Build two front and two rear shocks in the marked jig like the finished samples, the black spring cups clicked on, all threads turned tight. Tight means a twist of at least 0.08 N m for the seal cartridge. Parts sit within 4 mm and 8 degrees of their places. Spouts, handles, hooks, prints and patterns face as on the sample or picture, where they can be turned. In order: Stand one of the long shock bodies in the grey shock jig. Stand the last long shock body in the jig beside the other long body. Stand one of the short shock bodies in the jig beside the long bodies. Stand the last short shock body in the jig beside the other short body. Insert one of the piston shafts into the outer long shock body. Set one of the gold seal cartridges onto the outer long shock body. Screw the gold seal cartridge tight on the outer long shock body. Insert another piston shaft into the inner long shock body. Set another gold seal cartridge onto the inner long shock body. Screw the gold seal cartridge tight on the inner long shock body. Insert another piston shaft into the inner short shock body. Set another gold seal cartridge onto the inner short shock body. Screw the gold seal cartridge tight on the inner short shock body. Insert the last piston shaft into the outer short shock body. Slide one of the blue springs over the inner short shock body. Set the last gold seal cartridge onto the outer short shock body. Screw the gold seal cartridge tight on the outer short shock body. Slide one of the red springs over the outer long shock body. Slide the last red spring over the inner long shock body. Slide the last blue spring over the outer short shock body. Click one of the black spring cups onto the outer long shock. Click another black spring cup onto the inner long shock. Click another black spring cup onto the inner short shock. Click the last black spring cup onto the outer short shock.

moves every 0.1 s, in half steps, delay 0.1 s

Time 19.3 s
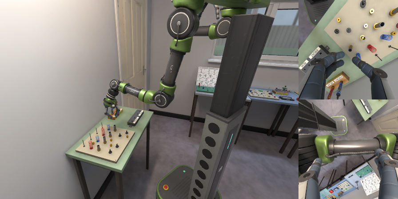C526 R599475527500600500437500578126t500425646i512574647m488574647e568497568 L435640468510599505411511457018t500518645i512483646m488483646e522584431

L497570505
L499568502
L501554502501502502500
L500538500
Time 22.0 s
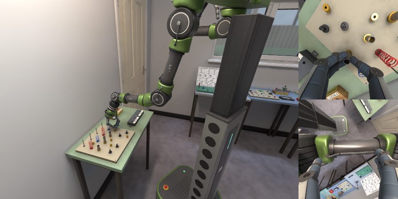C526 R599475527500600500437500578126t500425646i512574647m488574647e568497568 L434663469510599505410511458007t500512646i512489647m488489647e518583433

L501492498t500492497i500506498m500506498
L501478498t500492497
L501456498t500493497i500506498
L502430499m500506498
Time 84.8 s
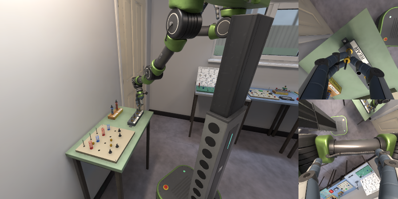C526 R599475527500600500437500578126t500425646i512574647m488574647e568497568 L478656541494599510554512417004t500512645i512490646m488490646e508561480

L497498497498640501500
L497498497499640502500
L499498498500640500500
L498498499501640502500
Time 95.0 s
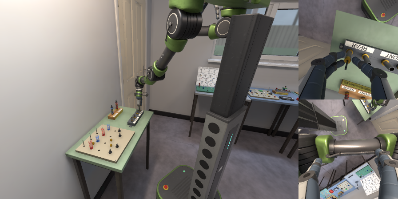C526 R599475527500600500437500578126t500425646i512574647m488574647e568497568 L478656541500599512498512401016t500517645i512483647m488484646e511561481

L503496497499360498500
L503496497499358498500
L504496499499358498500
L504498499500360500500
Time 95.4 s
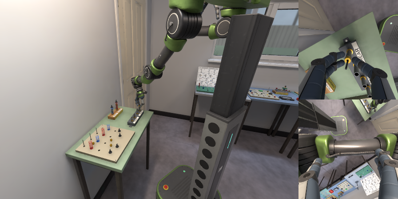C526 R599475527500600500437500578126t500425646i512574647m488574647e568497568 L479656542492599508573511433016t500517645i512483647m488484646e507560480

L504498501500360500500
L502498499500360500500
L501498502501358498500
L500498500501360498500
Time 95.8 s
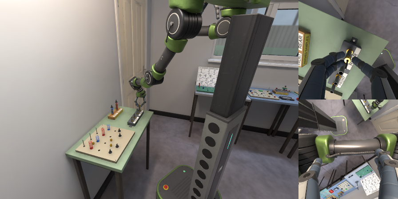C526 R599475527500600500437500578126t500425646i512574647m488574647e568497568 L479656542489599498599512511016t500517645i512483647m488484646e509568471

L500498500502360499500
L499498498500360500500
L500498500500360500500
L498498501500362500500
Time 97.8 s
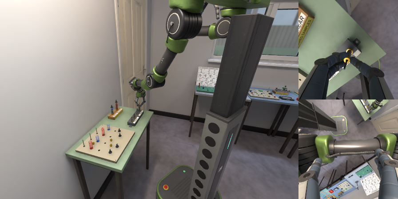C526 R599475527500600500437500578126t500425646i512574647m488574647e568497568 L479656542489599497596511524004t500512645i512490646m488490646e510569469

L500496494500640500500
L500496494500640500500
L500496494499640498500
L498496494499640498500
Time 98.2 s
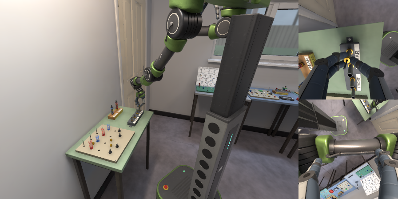C526 R599475527500600500437500578126t500425646i512574647m488574647e568497568 L478656541491599507582512444004t500512645i512490646m488490646e507562478

L498496494500638500500
L498498494500638500500
L499498496501640502500
L497496497501640502500
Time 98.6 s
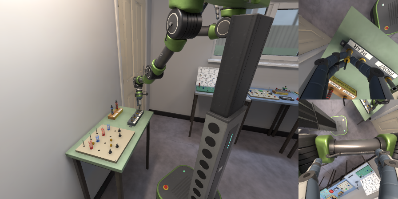C526 R599475528500600500437500578126t500425646i512574647m488574647e568497568 L478656541498599512523512403004t500512645i512490646m488490646e510560481

L498496499501640502500
L498496499501640502500
L498498501501640502500
L500498500501640502500
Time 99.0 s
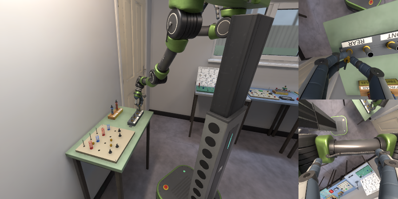C526 R599475527500600500437500578126t500425646i512574647m488574647e568497568 L478656542509599509435512425004t500512645i512490646m488490646e516567475

L500498500501638502500
L500498500501638502500
L500498500501638502500
L500498500502638501500
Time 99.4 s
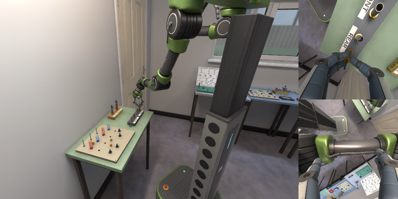C526 R599475527500600500437500578126t500425646i512574647m488574647e568497568 L478656542512599501401512488004t500512645i512490646m488490646e520574465

L502498499502634501500
L502498501502622501500t500495498i500505498m500504499
L500498500502582501500t500499500i500502500m500501500
L500498500502544501500t500501500i500499500m500499500
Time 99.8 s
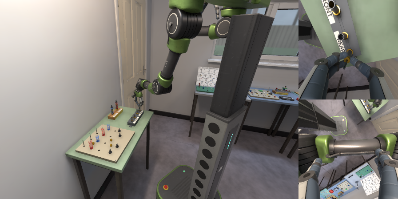C526 R599475527500600500437500578126t500425646i512574647m488574647e568497568 L478656542509599491430512570004t500512645i512490646m488490646e521577458

Lt500502500i500498500m500498500
L501498496500506500500t500503500i500497500m500496500
Lt500503500i500497500m500496500
hold
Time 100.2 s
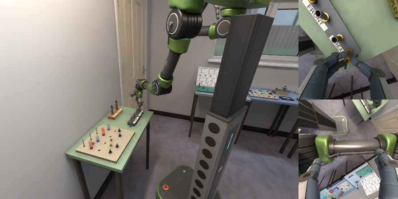C526 R599475527500600500437500578126t500425646i512574647m488574647e568497568 L478656543506599491445511583008t500514645i512488647m488489646e521578457

Li500497500m500497500
Lt500501500
Lt500501500
L501498498500490500500
L501492498500456500500
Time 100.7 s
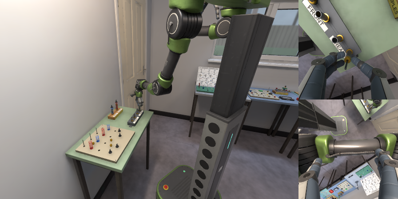C526 R599475527500600500437500578126t500425646i512574647m488574647e568497568 L478656542506599491445511583016t500517645i512484647m488484646e521578457

L501486498500416500500
L499480498500386500500
L499478498501374502500t500497500i500504500m500503500
L498484501501368502500t500495500i500506500m500505500
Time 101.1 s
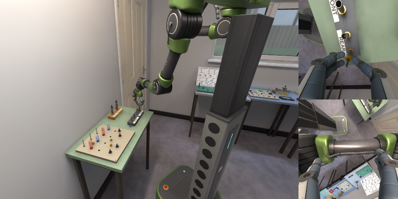C526 R599475527500600500437500578126t500425646i512574647m488574647e568497568 L478654542511599494413512547016t500517645i512484647m488484646e521577459

L499490502501366502500
L496496501500364500500t500496500i500504500m500504500
L496498499500364500500t500497499i500503499m500502499
L495498497498366501500t500498500i500501500m500502500
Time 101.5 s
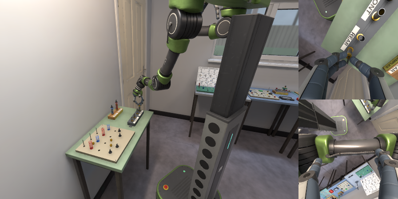C526 R599475527500600500437500578126t500425646i512574647m488574647e568497568 L478652543511599504406512469005t500512645i512490647m488489646e520573466

L496498495498372501500t500498499i500503499
L496496495498406501500t500499501i500502500
L498498494t500496500i500505500m500504500
Lm500505500
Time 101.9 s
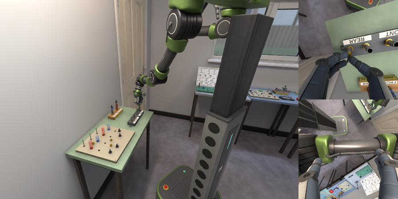C526 R599475528500600500437500578126t500425646i512574647m488574647e568497568 L477652543506599510447511416002t500510645i512492646m488490646e515567476

Lt500496500
L501500498500500500500t500499499i500501499m500500499
L501502498t500498498i500503498m500500499
L501506498t500496498i500505498m500501499
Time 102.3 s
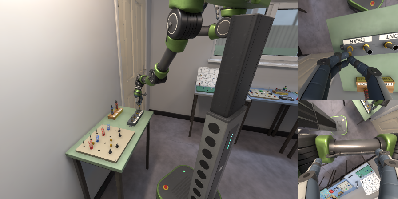C526 R599475527500600500437500578126t500425646i512574647m488574647e568497568 L477652542506599510449511414000t500508645i512493647m488494646e514566477

L501510498t500496499i500504499
L501512496
hold
hold
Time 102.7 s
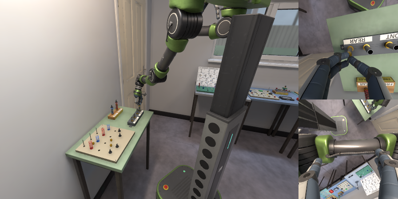C526 R599475527500600500437500578126t500425646i512574647m488574647e568497568 L477653543506599510449511415000t500508645i512494646m488495645e514565478

hold
L502526493
L504540493500504500500t500493497i500506498m500503499
L506542492500528500500t500489495i500509498m500505498
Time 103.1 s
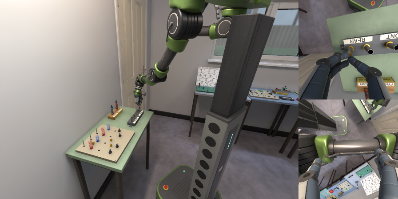C526 R599475527500600500437500578126t500425646i512574647m488574647e568497568 L477653543506599510449511415000t500509646i512494645m488495645e514564478

L506540492500556500500t500487495i500510498m500506498
L507540494498578501500t500487495
L507540494498582501500
L507540494498558501500
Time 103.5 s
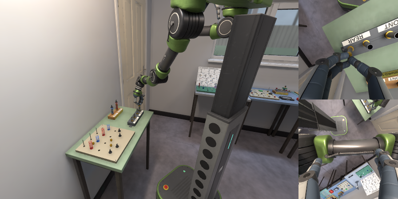C526 R600475526500600500437500578126t500425646i512574647m488574647e568498568 L477653543509599508425512435000t500509645i512493644m488499644e515566477

hold
hold
L504538491500504500500
hold
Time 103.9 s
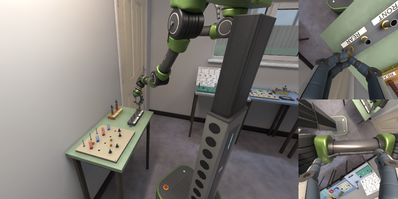C526 R600475527500600500437500578126t500425646i512574647m488574647e568498568 L477653544510599506414511450000t500508645i512493644m488499644e517568474

hold
L506538490500522500500t500489495i500509499m500502499
L506536490501540502500t500491497i500508500m500499500
L504526493501538502500t500493498i500506501
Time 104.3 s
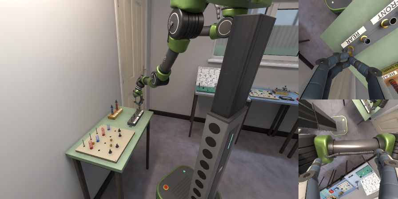C526 R600475527500600500437500578126t500425646i512574647m488574647e568498568 L477653544510599505411512456000t500508645i512493644m488499644e517569473

L504514493t500494499i500505501m500498501
L502506493t500495499
L500498494t500497499i500503501
L500496494t500499499i500501500
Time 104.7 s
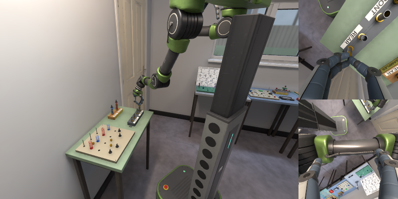C526 R599475528500600500437500578126t500425646i512574647m488574647e568498568 L477653544510599504406511468000t500507646i512494645m488497645e519571470

L503494495t500501499i500499499m500500499
L503494495t500502499i500497499m500498499
L503492495t500504500i500496499m500497500
Lt500505500i500495500m500495500
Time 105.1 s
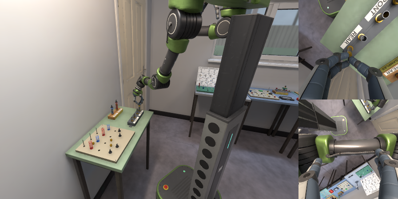C526 R599475527500600500437500578126t500425646i512574647m488574647e568497568 L477652543510599504406511468000t500509645i512493645m488496644e519572469

Lt500506500i500494501m500492501
Lm500492501
Lt500503500i500497501
Li500498501m500496501
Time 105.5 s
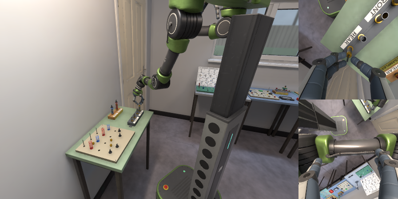C526 R599475527500600500437500578126t500425646i512574647m488574647e568497568 L477652543510599504406511468010t500515645i512487646m488488645e519572468

L501496498
L501484498
L501466498
L499434498
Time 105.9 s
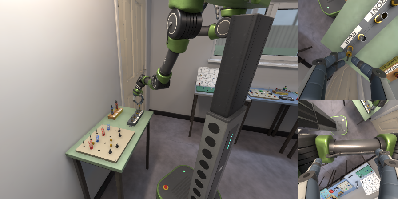C526 R599475527500600500437500578126t500425646i512574647m488574647e568497568 L477651543510599504406511468013t500516645i512486646m488486646e519572468

L495410495
L472416468
L445444439499498498500t500497500i500502500m500502500
L421474412t500499500i500501500m500501500
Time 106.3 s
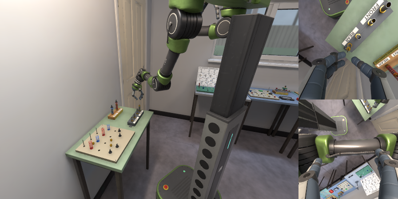C526 R599475528500600500437500578126t500425646i512574647m488574647e568497568 L475637541510599504406511468013t500516645i512486646m488486646e520574465

L410492403498496501500t500498500i500502500m500502500
L406504398498496501500m500501500
L406508398
L406510398500496500500
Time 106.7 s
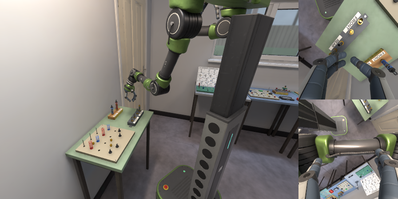C526 R599475527500600500437500578126t500425646i512574647m488574647e568497568 L459635524511599504407512466009t500514645i512487646m488487646e517577456

L407512400t500499500i500501500
L407512400501496502500
L409514399499496502500
L409516399t500499500i500501500m500501500
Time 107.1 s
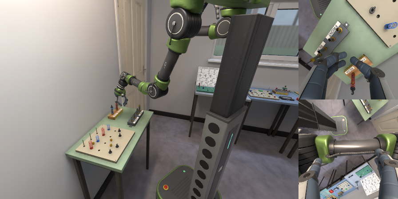C526 R599475527500600500437500578126t500425646i512574647m488574647e568497568 L443638507511599504407512464008t500513645i512488646m488488646e514579449

L409518399498496501500t500500501i500499500
L410520401500496500500i500499500
L410522401500496500500
L410524401501496502500
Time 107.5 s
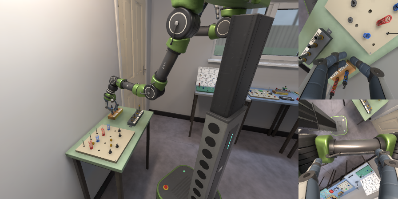C526 R599475527500600500437500578126t500425646i512574647m488574647e568497568 L427641490511599504408512462008t500513646i512488646m488488646e508579444

L410526401499496502500
L413532404499496502500
L418536409
L430540422501496502500
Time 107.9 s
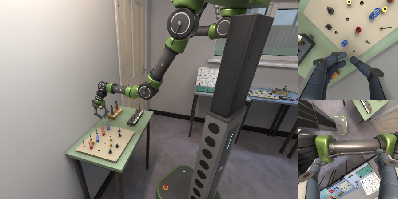C526 R599475527500600500437500578126t500425646i512574647m488574647e568497568 L411647473511599504409512460008t500513646i512488646m488488646e500576441

L445540437
L465536458
L483528476
L495516491
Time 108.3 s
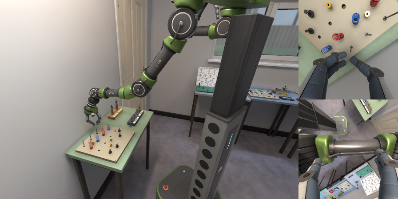C526 R598475527500600500437500578126t500425646i512574647m488574647e568497568 L401654462511599505410512458008t500513646i512488646m488488646e490572440

hold
hold
hold
hold
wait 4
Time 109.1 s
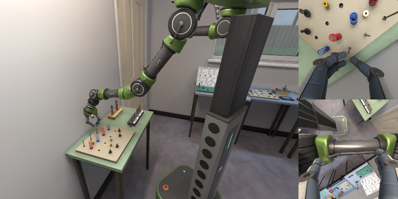C526 R598475527500600500437500578126t500425646i512574647m488574647e568497568 L401655462510599505410511458008t500513646i512488646m488488646e489571440

hold
L504502499
L506514498
L506526498500498500500
L504532499
L504528499
